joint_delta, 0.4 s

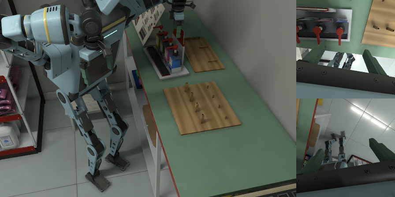R joints 1 137 46 113 -42 88 -131, 356 -244 429, 0 0 -100, 0 -100 0, 110. L joints 72 90 -26 133 109 -110 91, 285 400 304, -1 0 -100, 70 -71 -1, 90. Torso joints 467. Base. Camera 1049 -824 1091, -46 59 -67, 79 62 0

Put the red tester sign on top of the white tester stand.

R503500501498501502499500 L723338295482482454901499 T499 B500500500
